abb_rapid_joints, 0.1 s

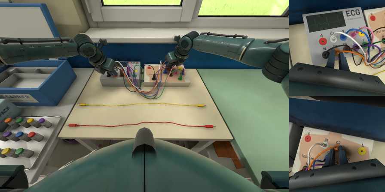R joints 94 28 -104 66 91 -53 16, 672 -151 64, 43 20 -88, 41 -91 -1, 14. L joints 102 43 -109 96 83 -53 31, 577 167 82, 43 -21 -88, -44 -90 0, 13. Torso joints 265. Base. Head 0 49. Camera 108 0 430, 66 0 -75, 0 -100 0
T_ROB_R: MoveAbsJ [93.8,27.8,-103.6,66.0,90.8,-52.7,15.9], vmax, fine, tool0;
T_ROB_R: g_MoveTo 13.8;
T_ROB_L: MoveAbsJ [102.0,42.8,-109.1,95.9,83.4,-53.2,31.1], vmax, fine, tool0;
T_ROB_L: g_MoveTo 12.7;
Set_torso [264.6];
Set_base [0.0,0.0,0.0];
Set_head [0.1,48.7];

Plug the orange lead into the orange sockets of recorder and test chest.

T_ROB_R: MoveAbsJ [93.8,27.8,-103.5,65.9,91.0,-53.0,15.7], vmax, fine, tool0;
T_ROB_R: g_MoveTo 21.6;
T_ROB_L: MoveAbsJ [102.1,42.9,-109.0,95.9,83.6,-53.3,31.0], vmax, fine, tool0;
T_ROB_L: g_MoveTo 21.0;
Set_base [-0.1,0.0,0.0];
Set_head [0.0,48.6];
